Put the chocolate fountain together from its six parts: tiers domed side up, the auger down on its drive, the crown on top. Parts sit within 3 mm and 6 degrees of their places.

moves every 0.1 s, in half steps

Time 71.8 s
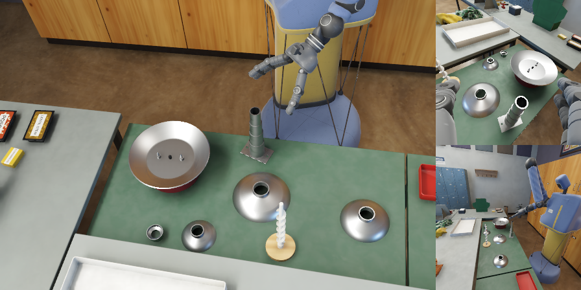C555 R520797510430558458445493583152t500408677i515590678m485590678e533651544

R502498503
B500501496
B500503487
B500506474
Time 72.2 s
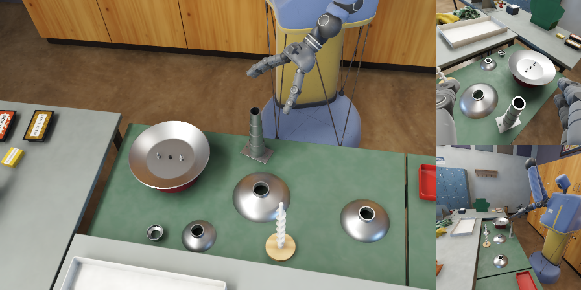C555 R517797512429558460447493584152t500408677i515590678m485590678e532651545

B501510461
B501513449
B502515439
B502516432
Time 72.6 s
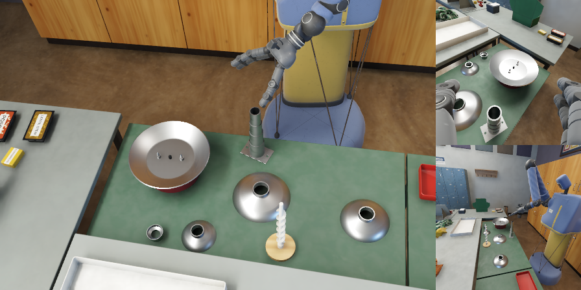C555 R501797523424558471461493592152t500408677i515590678m485590678e521651553

B502518426
B502518423
B502518423
R503496501 B502518425
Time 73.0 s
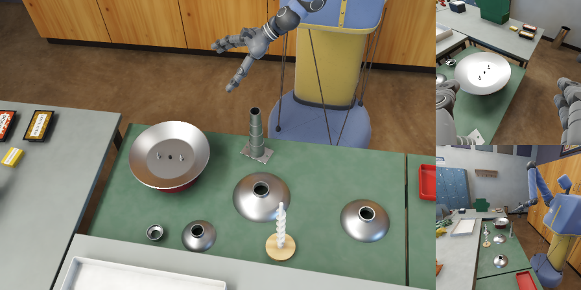C555 R480797544419558489482493598152t500408677i515590678m485590678e507651568

B502517431
B501515438
B501513446
B501511457
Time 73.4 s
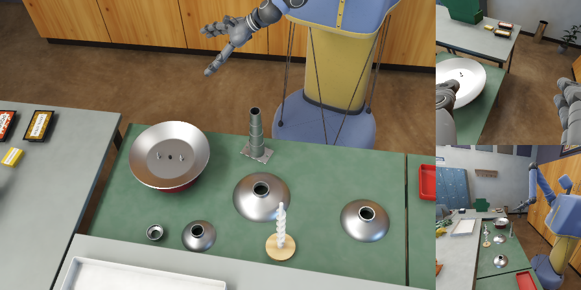C555 R467797562418558503500493600152t500408677i515590678m485590678e497651583

B501508470
B500504484
hold
hold
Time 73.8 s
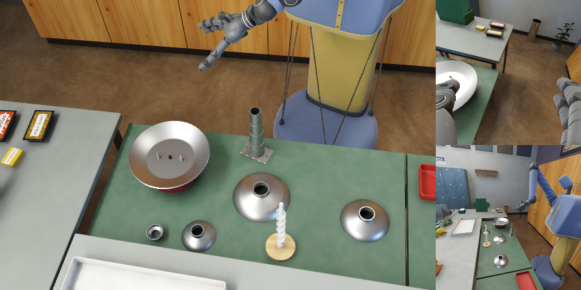C555 R465797567419558507504493600152t500408677i515590678m485590678e495651588

hold
R507502496497502499500t500508500i500492500m500492500e505500497 B500500500
R512510488491504496500t500512500i500488500m500488500e520496495
R525518480477510493500t500511500i500489500m500489500e527492495
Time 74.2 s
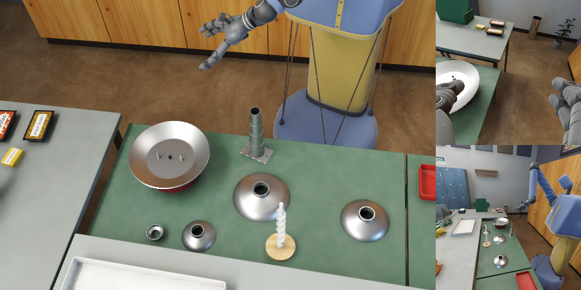C555 R466799565420559506506498600139t500418677i515580679m485580679e498650587

R540526474465516488500t500509499i500490499m500490499e508498498
R548532471457522484500t500506499i500489499m500489499e480506502
R550534470453526479500t500506500i500489500m500489500e462512507
R548534471452528478500t500506500i500488500m500488500e455512511
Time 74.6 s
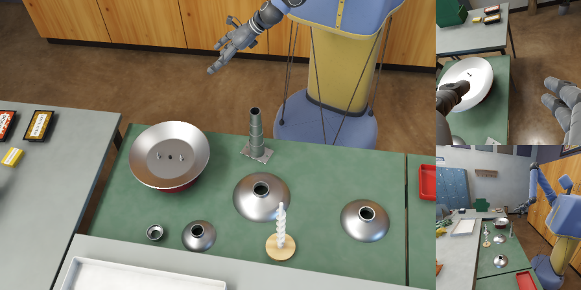C555 R476806559428569498524528593118t500427677i515567678m485567678e498651587

R546532475453528477500t500507500i500488500m500488500e433524510
R546532475454530474500t500508500i500488500m500488500e424528513
R542532477456532473500t500509500i500495500m500495500e428526513
R540530478457534472500t500509500i500495500m500495500e438524514
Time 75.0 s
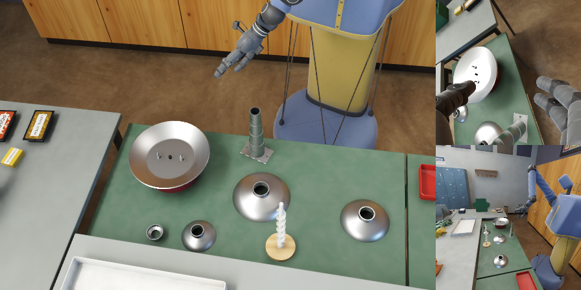C555 R485814553440579489551549571096t500437677i515555678m485555678e486655588

R543528479457536472500t500509500e440526513
R543530479461536470500t500499500e431534513
R540530478463536469500t500509500i500490500m500490500e415548514
R538532477464538468500t500503500i500499500m500499500e408556513
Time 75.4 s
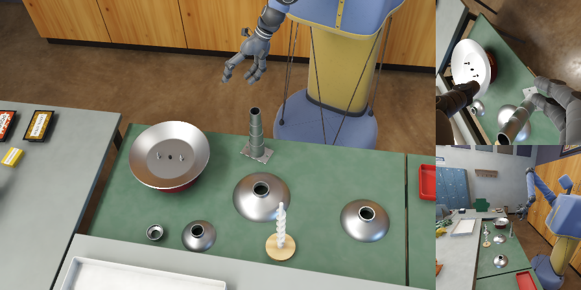C555 R494821548454586479577551538082t500444677i515549678m485549678e473662590

R538534477466538467500t500504500i500502500m500502500e392578511
R538534475469538465500e398580512
R538536475471538464500e418570512
R541536471473540463500
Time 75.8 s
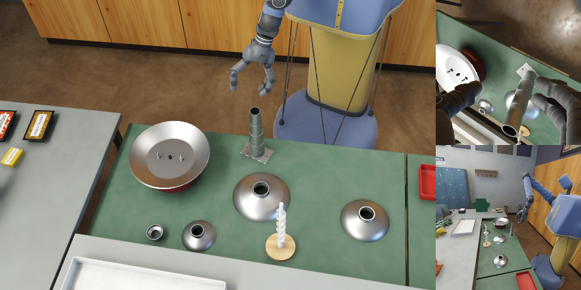C555 R502829542469591471594533503084t500445677i515552678m485552678e456676591

R543540467476540463500
R536544460477538462500
R529548455481536465500
R516540457486526473500e447568509
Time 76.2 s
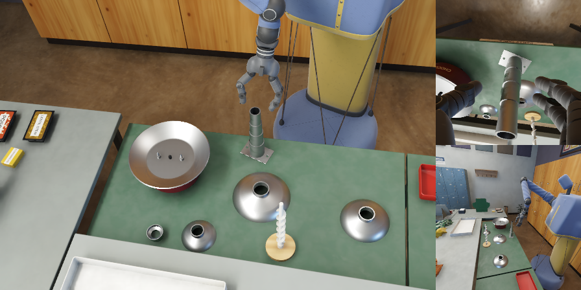C555 R509839533484592464596506473084t500446677i515552678m485552678e445690590

R508530463491516482500e463550508
R502514476
R501506490
hold
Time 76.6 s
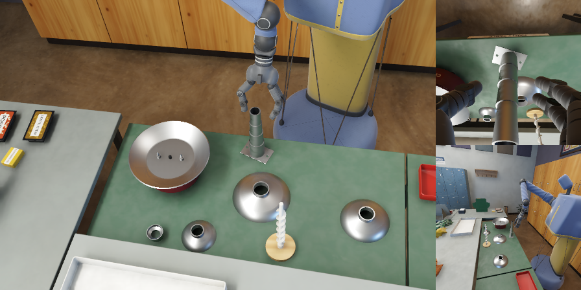C555 R509842528487592463595501469084t500446677i515552678m485552678e441696590

R503498501
hold
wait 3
R505496501
hold
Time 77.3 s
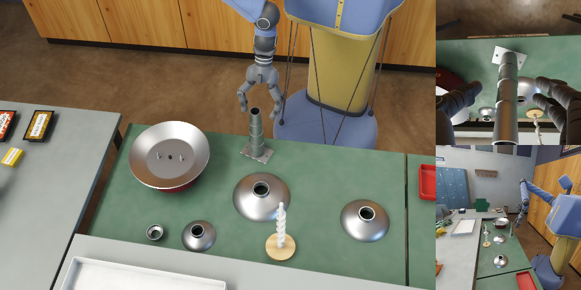C555 R509842528487592462595500469084t500446677i515552678m485552678e441696590

hold
hold
R498504489t500502500i500498500m500498500
R493512476t500508500i500494500m500494500
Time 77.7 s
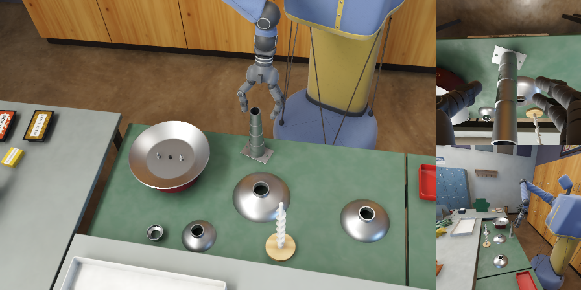C555 R509842528487592462595500469084t500446677i515552678m485552678e441697590

R486522462t500505500i500495500m500495500
R483526452500502500500t500505500i500495500m500495500
R487522459i500498500m500498500e489530490
R492514472t500509498i500493499m500493499e494518494
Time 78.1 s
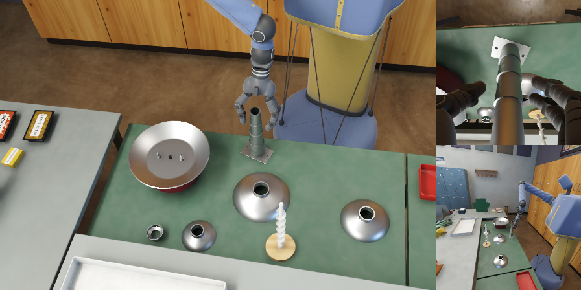C555 R505848519487592463595500468072t500452677i515547678m485547678e439703587

R499504487t500503500i500498500m500498500e493512500
R502498496t500509499i500492500m500492500e493506504
Rt500497501i500501501m500501501e493504504
Rt500503500i500497500m500497500
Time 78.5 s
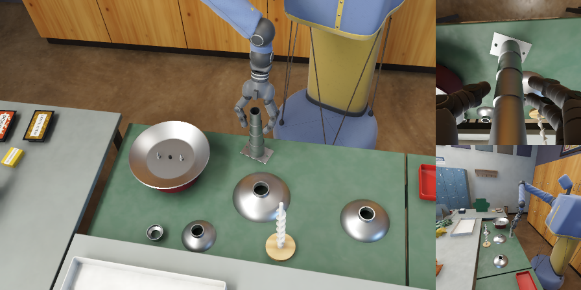C555 R505849517487592463595500468059t500459676i515541678m485541678e439704587

Rt500504500i500495500m500495500
Rt500505500i500495500m500495500
R503498501t500505500i500495500m500495500
Rt500505500i500495500m500495500
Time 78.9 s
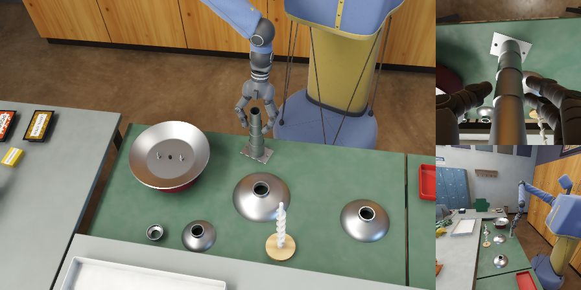C555 R505849517487592463595500468051t500463676i515537678m485537678e439704587

Rt500505500i500495500m500495500
Rt500504500i500495500m500495500
Rt500504500i500495500m500495500
Rt500504500i500495500m500495500
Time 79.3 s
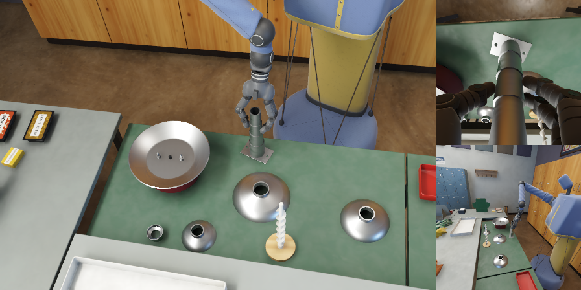C555 R505849517487592463595500468040t500468676i515531678m485531678e439704587

Rt500499500i500495500m500495500
Rt500501500i500499500m500499500
Rt500508498i500494498m500495498
Rt500517495i500489497m500490497
Rt500522492i500485495m500485495
Rt500520493
Rt500520493i500484495m500484495
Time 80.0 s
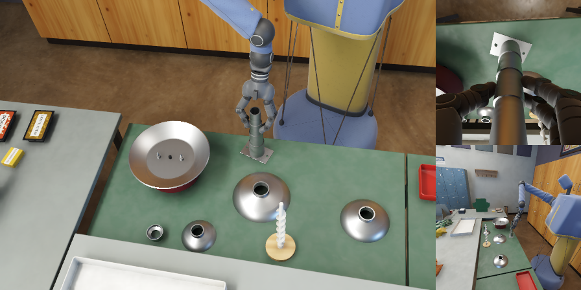C555 R505849517487592463595500468034t500471676i515528678m485527678e439704587

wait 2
R503484501
R497468499
R486446497498498501500e485470542
R473430498500494500500e477462563
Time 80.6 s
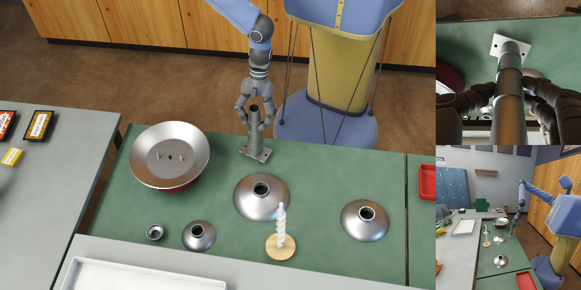C555 R503843516487592462595500469034t500471676i515528678m485527678e438700591

R460418496500492500500e468460580
R452412494500492500500e464464587
R444414492500490500500e464470592
R437416489500488500500e465476593
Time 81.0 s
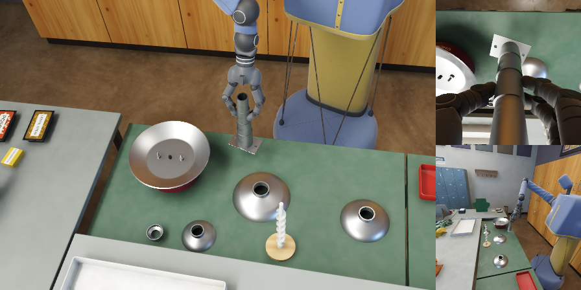C555 R493826515490592462597500475034t500471676i515528678m485527678e432692608

R428422489500488500500e461492594
R422430491500488500500e447528590
R415442490500486500500e446540586
R409452489498486501500e459530576
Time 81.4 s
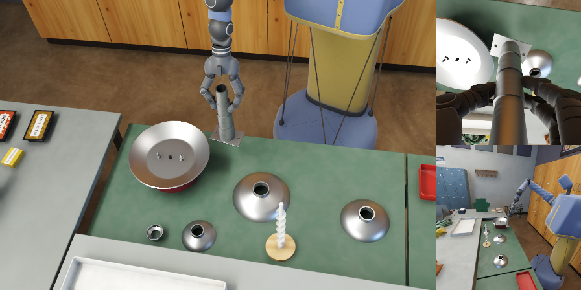C555 R476812513495592461599499485034t500471676i515528678m485527678e422694627

R406462487499488503500e471520564
R406472487499488503500e475522555
R404484483498488501500e479524543
R400490481498488501500e479524536
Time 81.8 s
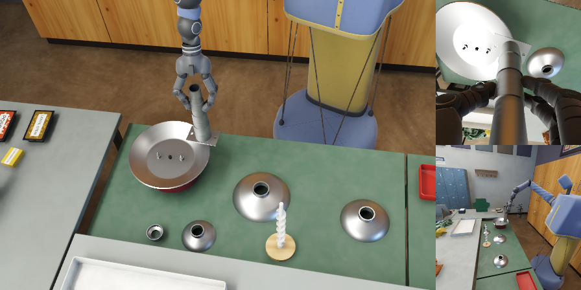C555 R455807509498592460600500495034t500471676i515528678m485527678e417698639

R401502478500488500500e480534521
R403510474498488501500e474558511
R411520476499490503500e474560504
R422522479499494503500e485540498
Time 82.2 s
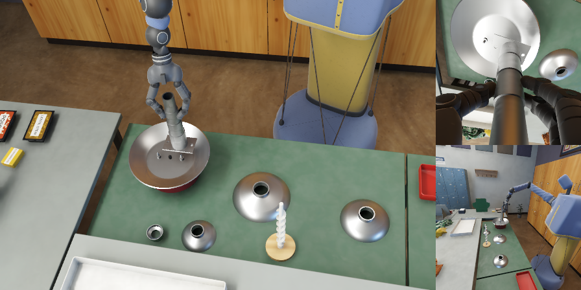C555 R434810504502592461600500503034t500471676i515528678m485527678e412707642

R446522484498496501500e491526493
R469520491498498501500
R486512497
R496504500
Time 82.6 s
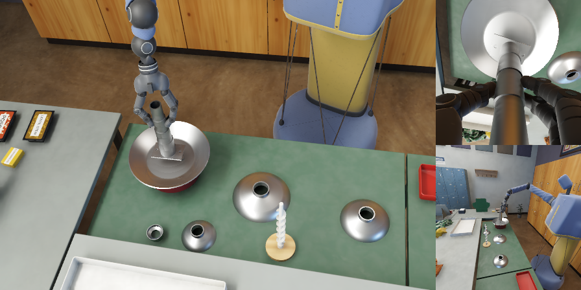C555 R425815502502592461600500506034t500471676i515528678m485527678e411710641

hold
hold
R503494501
hold
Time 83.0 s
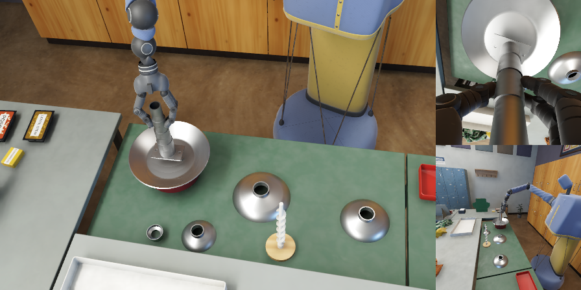C555 R425816502502592460600500505034t500471676i515528678m485527678e411711641

hold
hold
R503498501500498500500
R503502501503498501500
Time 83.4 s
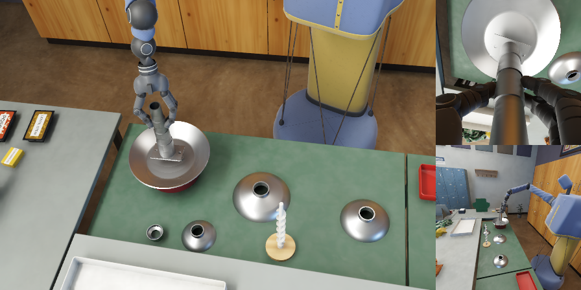C555 R425816501502592461600500506034t500471676i515528678m485527678e411711641

R503504501504498500500
R504504500504496500500
R503506501504496500500
R503506501
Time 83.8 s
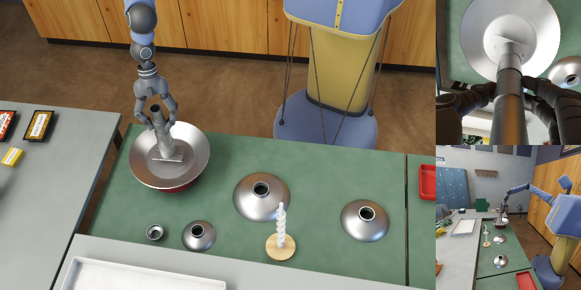C555 R425819501504593464600499508034t500471676i515528678m485527678e411711638

R503506501502500499500
R503506501
R503506501
R504506502
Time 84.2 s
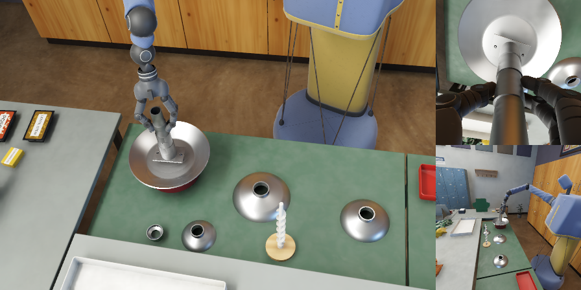C555 R425821501504593464600499508034t500471676i515528678m485527678e411712637

R504506502
R504506502
R503506501
R503506501
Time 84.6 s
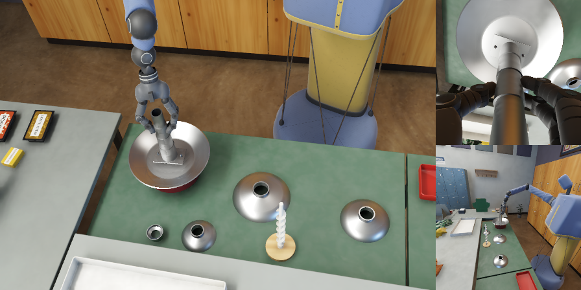C555 R425824501504593464600499508034t500471676i515528678m485527678e411713637

R503504501
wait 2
R503498501t500513496i500490497m500490497
Rt500503499i500497499m500498499
Rt500499500i500501500m500501500
Rt500498500i500502500m500502500
Rt500497500i500503500m500503500
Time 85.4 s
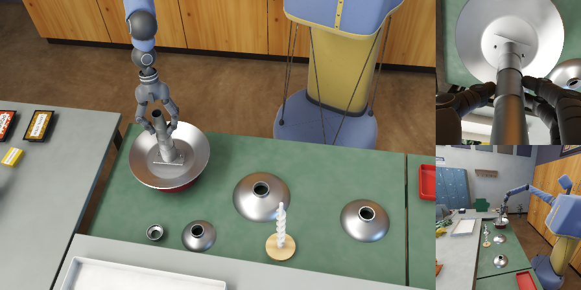C555 R425825501504593464600499508038t500469676i515530678m485530678e411714637

Rt500495500i500505500m500505500
Rt500490500i500510500m500510500
hold
hold
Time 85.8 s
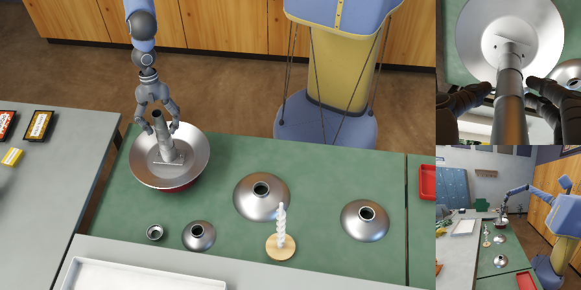C555 R425825501504593464600499508056t500460676i515539678m485538678e411714637

Ri500502500
hold
hold
R501490513t500493500i500506500m500506500e499496510
R501482529t500486500i500513500m500513500
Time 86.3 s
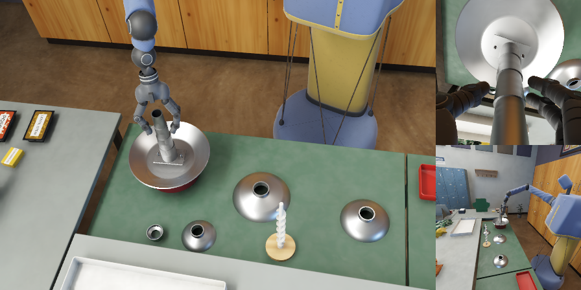C555 R425824502504593464600499508062t500457676i515541678m485541678e411713637

R511478545
R527482554
R552496552501498502500e495500534
R577512543e498502515
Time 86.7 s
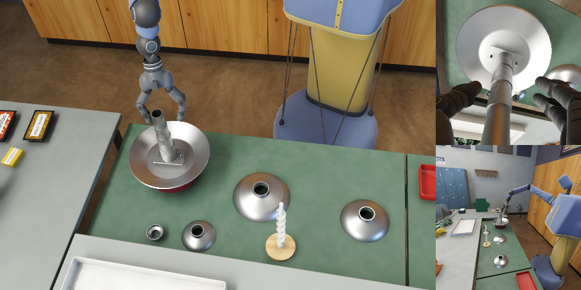C555 R430822512504593464600499509085t500445676i515553678m485553678e409712647

R596528524501498502500e499506491
R603534504499498503500e503508466
R605536484499496503500e510506438
R602534467e515506421
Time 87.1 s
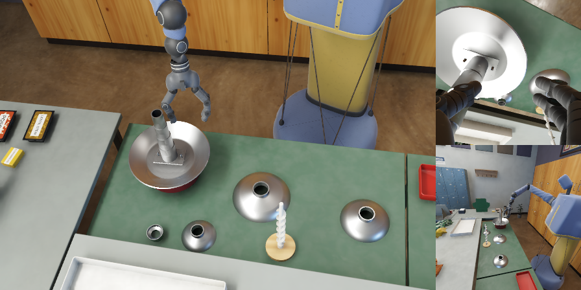C555 R451829514502593464599502510086t500445676i515553678m485553678e410713639

R596532454500496500500e521506410
R595532445498496501500e526510403
R591530438499496503500e532512397
R588530433499496503500e536514397
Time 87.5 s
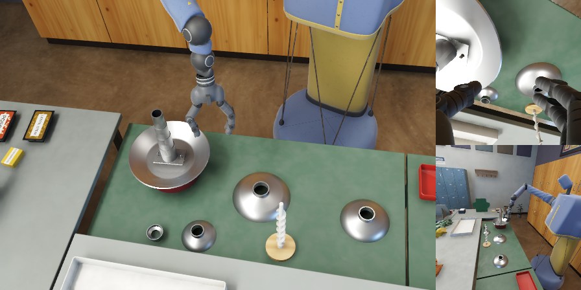C555 R470836503502593464599503513086t500445676i515553678m485553678e417713618

R587532431497496502500e541518398
R585534432497496502500e544522402
R583540436e546528402
R580544436498498504500e549534403
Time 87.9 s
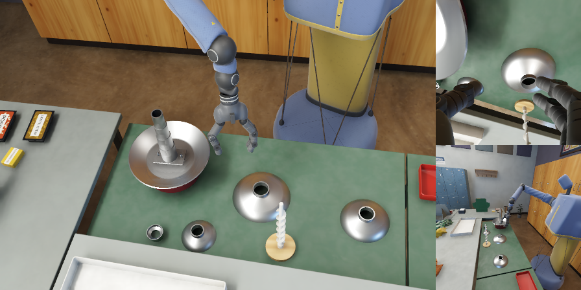C555 R487844488501593463599505515086t500445676i515553678m485553678e427716596

R578554439498498504500e549542407
R574560444497496502500e549548415
R566566451
R555566460498498501500
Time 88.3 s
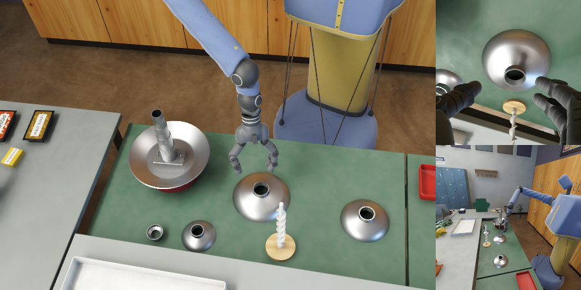C555 R503858475500593462598507517086t500445676i515553678m485553678e438725577

R537558473
R523548484e517538471
R510528494
R505510501
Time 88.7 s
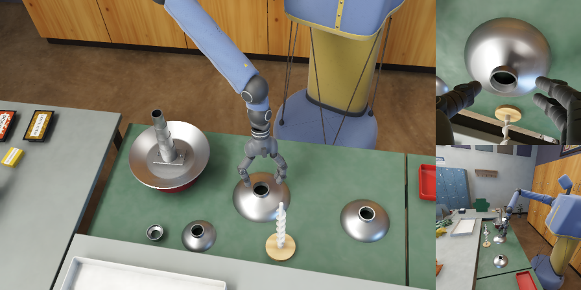C555 R508868471500593462598507518086t500445676i515553678m485553678e443732570

R501500502
hold
hold
R503498501
R503502501
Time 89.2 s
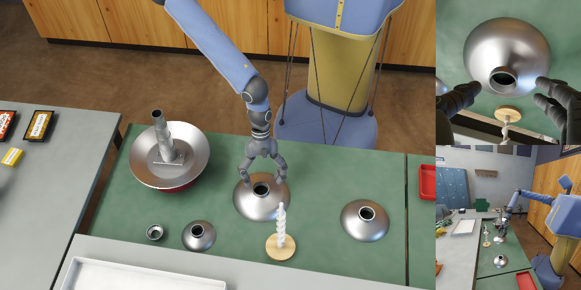C555 R508869471500593462598507518086t500445676i515553678m485553678e443733570

R502516499
R501530497
R501536497
R502534499498498501500
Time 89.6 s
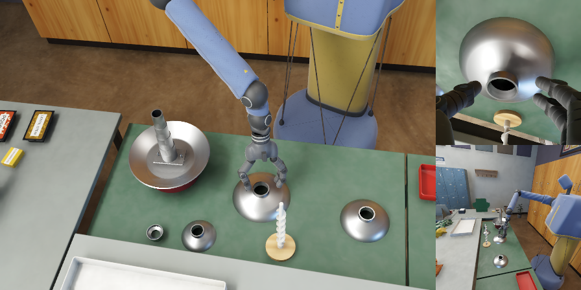C555 R508874470500593462598507518086t500445676i515553678m485553678e443737568

R503522501
hold
Rt500506500i500494501m500495500
hold
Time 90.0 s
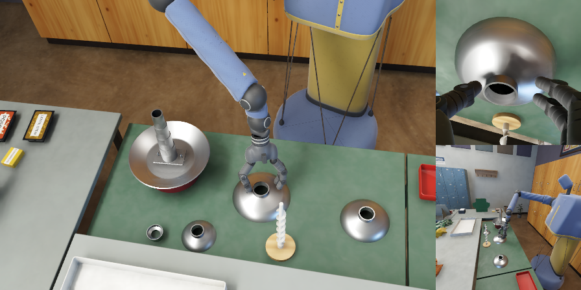C555 R508876470501592462598506518084t500446676i515552677m485552678e443739569

Rm500495500
Rt500500501i500494501m500495500
Rm500495500
Ri500499501m500495500
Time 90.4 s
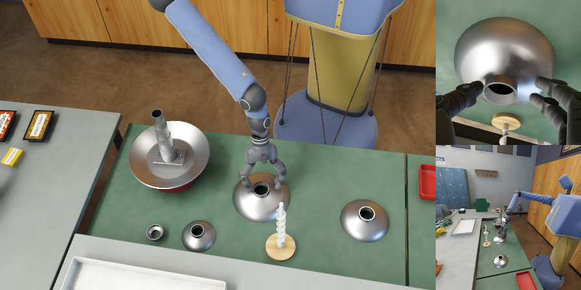C555 R509876470502592462598506518078t500448677i515551677m485546678e442739569

Rm500495500
Rm500495500
Rm500495500
Rm500495500
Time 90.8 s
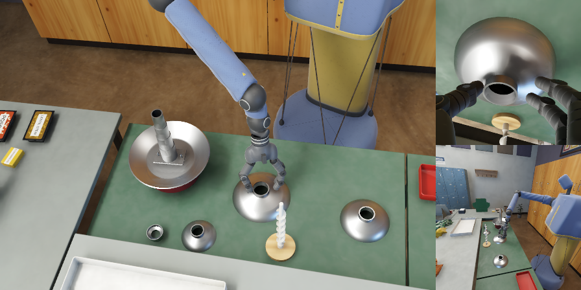C555 R508876470502592462598506518075t500448677i515552677m485540678e442739569

Rm500495500
Rm500495500
Rm500495500
Rm500495500
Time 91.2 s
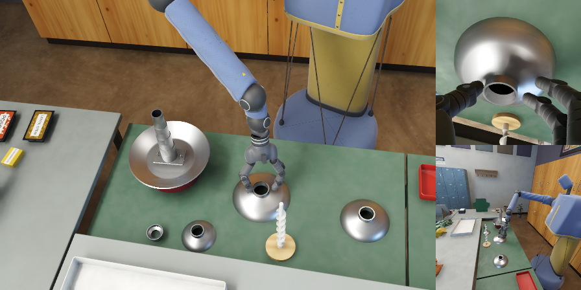C555 R508876470502592462598506518072t500448677i515552677m485534678e442739569

Rm500495500
Rm500495500
Rm500495500
Rm500495500
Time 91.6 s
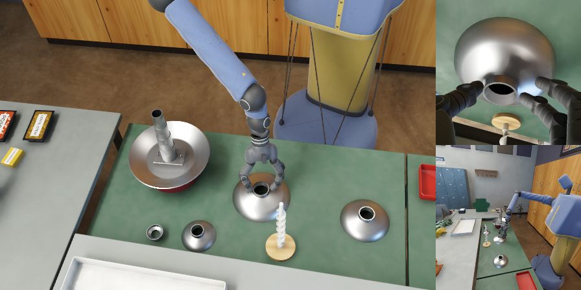C555 R508876470502592462598506518069t500448677i515552677m485528678e442739569

Rm500495500
Rm500495500
Rm500495500
Rt500505499i500496501m500497499
Rt500517497i500487500m500489496
Rt500528494i500478498m500481492
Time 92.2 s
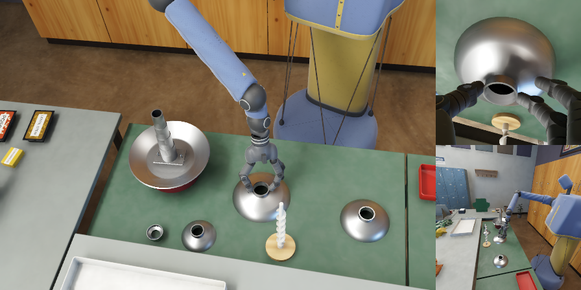C555 R509876470502592462598506519065t500450676i515552677m485523678e442739569

Rt500530493i500474497m500479491
Rt500531493i500472496m500478491
Rt500531493i500476497m500476491
Ri500482499
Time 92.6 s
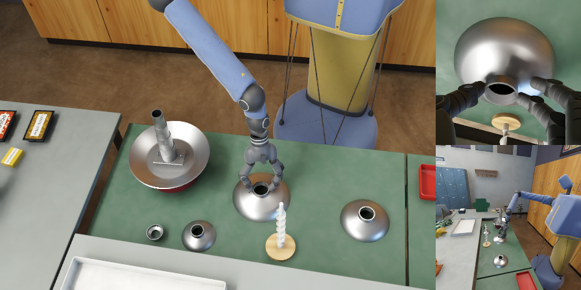C555 R508876470503593462598505518058t500452676i515542675m485523678e442739569

Ri500485500m500475491
R501500502
R499486503e509484495
R493464504498502508500
